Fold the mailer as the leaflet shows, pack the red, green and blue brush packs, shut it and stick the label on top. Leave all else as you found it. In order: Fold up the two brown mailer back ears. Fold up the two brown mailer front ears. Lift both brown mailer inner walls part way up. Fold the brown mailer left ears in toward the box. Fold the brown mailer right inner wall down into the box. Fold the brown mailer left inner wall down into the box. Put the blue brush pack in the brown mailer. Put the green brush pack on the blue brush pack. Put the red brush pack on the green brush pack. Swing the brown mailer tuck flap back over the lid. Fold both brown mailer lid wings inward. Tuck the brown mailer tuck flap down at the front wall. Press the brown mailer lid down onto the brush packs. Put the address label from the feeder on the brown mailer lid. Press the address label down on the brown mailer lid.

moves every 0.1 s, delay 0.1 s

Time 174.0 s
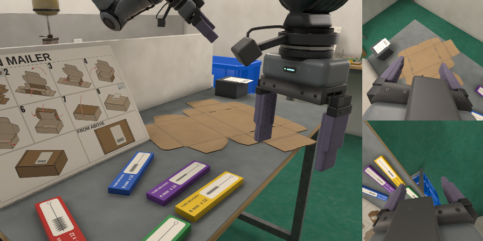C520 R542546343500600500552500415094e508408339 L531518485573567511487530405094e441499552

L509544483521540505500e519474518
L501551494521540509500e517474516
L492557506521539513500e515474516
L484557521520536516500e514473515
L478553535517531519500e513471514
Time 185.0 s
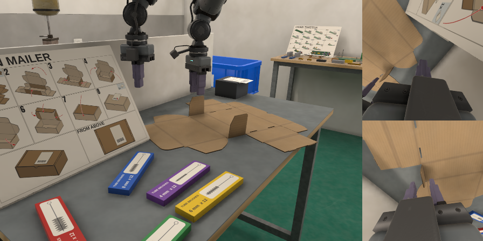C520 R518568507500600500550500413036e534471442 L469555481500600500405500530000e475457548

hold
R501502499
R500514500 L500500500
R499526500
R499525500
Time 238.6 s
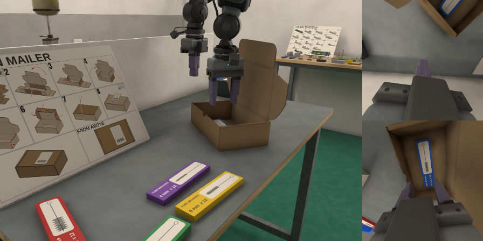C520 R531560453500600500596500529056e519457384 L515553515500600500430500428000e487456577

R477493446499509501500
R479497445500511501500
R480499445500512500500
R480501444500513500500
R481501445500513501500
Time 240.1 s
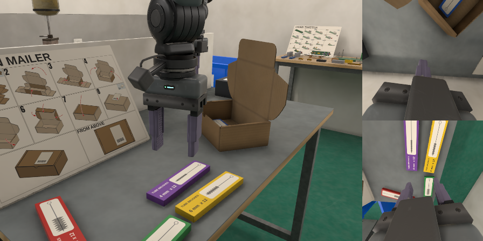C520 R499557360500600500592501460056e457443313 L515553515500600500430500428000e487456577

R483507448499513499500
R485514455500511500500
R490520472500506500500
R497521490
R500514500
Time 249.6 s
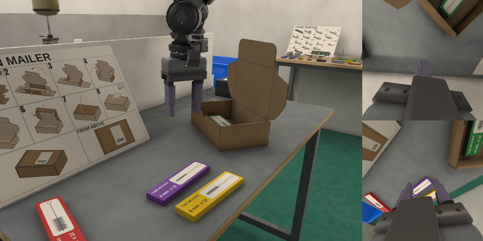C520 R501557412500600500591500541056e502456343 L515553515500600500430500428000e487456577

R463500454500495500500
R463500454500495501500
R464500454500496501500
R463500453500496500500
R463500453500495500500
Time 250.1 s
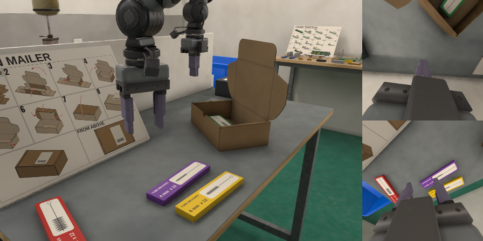C520 R480557386500600500587500549056e471450318 L515553515500600500430500428000e487456577

R463501454500495500500
R464501454500495500500
R464501453500495500500
R465507455500495500500
R469514461500495500500e469478502
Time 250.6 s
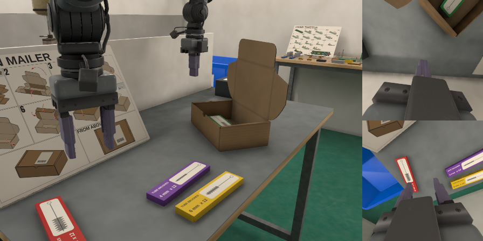C520 R460557360500600500582500557056e432434310 L515553515500600500430500428000e487456577

R482519476e497493500
R494521491e515507499
R500514499e514508499
hold
hold
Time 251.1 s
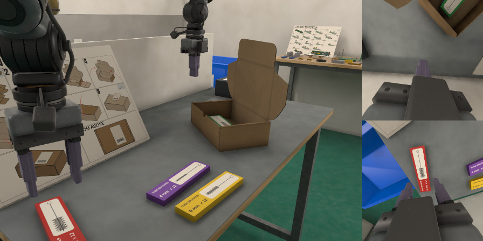C520 R453566351500600500580500560056e434434310 L515553515500600500430500428000e487456577

R500500500
hold
hold
hold
R501500501
hold
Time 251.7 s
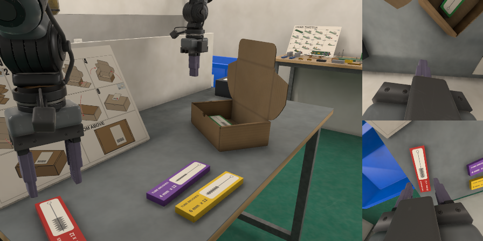C520 R453566351500600500580500560056e434434310 L515553515500600500430500428000e487456577

hold
hold
R498519500
R498538501
R499541502
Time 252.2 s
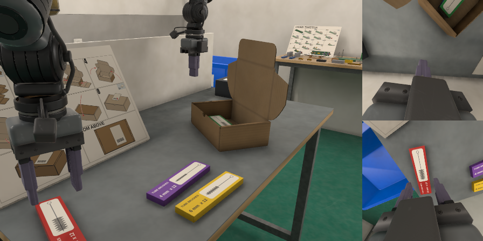C520 R453574352500600500580500560056e442440310 L515553515500600500430500428000e487456577

R499536501
R499526500
R500517500e507516504
R500508500e501508502
R499502499
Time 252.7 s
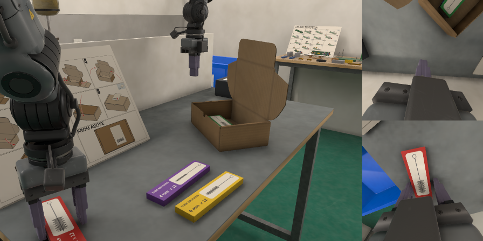C520 R452587352499600500580500560056e451451312 L515553515500600500430500428000e487456577

hold
R501500500500500500497
hold
hold
R500500500500500500497
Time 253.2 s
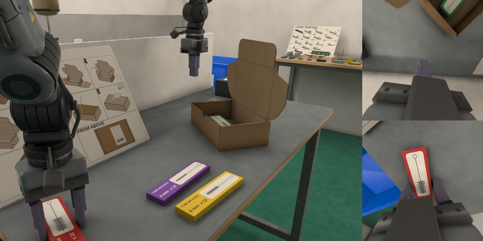C520 R453587352500600500580500560053e451451312 L515553515500600500430500428000e487456577

hold
R500500500500500500497
hold
R500500500500500500497
hold
R500500500500500500497
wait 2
R500473500
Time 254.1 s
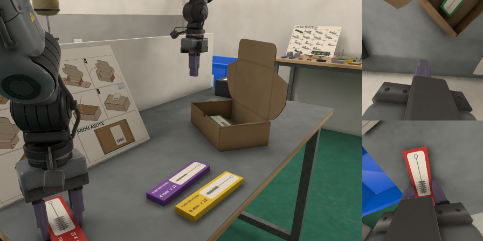C520 R453587352500600500580500560045e451451312 L515553515500600500430500428000e487456577

R500446500
R500437499
R504442505
R517459521500502500500
R530479537500504500500
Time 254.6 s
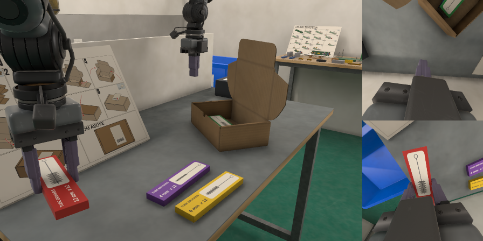C520 R454560354500600500581500559045e435430310 L515553515500600500430500428000e487456577

R538492546500505500500
R540498547500505500500
R540500547500505500500
R540500547500506500500e567541524
R540500548500506500500e569534532
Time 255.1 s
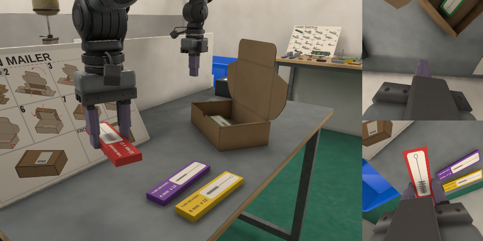C520 R475557379500600500586500551045e464452316 L515553515500600500430500428000e487456577

R540500547500505500500
R539500547500505500500
R539500547500506500500
R539500548500506501500e551507548
R539500548500505500500e551494551
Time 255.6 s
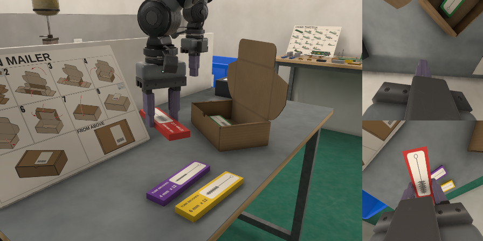C520 R497557406500600500591500542045e496463339 L515553515500600500430500428000e487456577

R540500547500505500500e544491551
R539500547500505500500e537490551
R539499547500505500500e530492551
R539500548500505500500e523496550
R536502549500504500500e517501551
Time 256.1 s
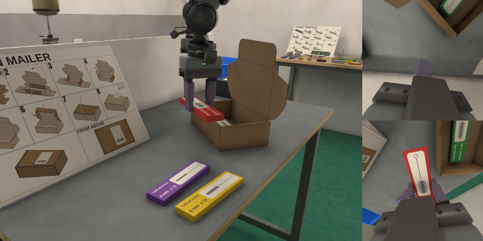C520 R519557432499600500595501533045e515459368 L515553515500600500430500428000e487456577

R533504550500502499500e513503553
R530507552
R527510550
R518515535
R510518518
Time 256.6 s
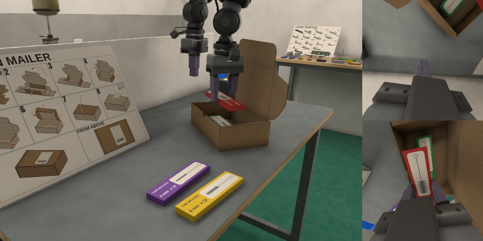C520 R536561460500600500595500530045e518462398 L515553515500600500430500428000e487456577

R504512505
R501504500
hold
hold
hold
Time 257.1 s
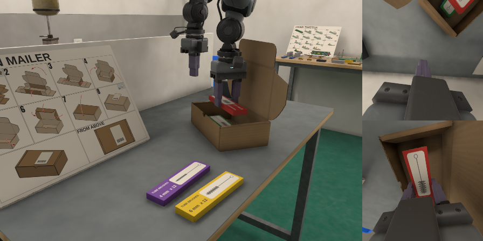C520 R538565463500600500595500530045e518464400 L515553515500600500430500428000e487456577

hold
R500515500500501500500
R500530500
R499529500
R500521500
R501515500
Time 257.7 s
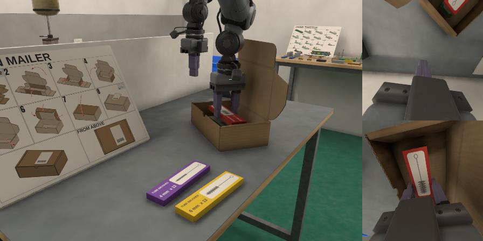C520 R537576463500600499596500529045e515470404 L515553515500600500430500428000e487456577

R500510500500500500511
R499505500
hold
R501500500
hold
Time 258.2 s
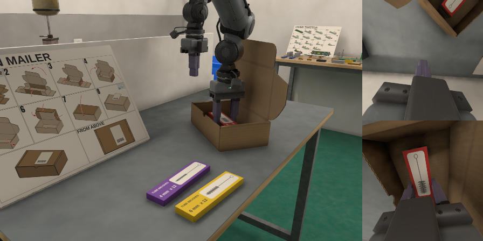C520 R538580463500600500596500529046e514472405 L515553515500600500430500428000e487456577

hold
hold
hold
R498473498 L500475500e504478503
R495448493 L500451500e508454504
R488450476 L503442500e508442502
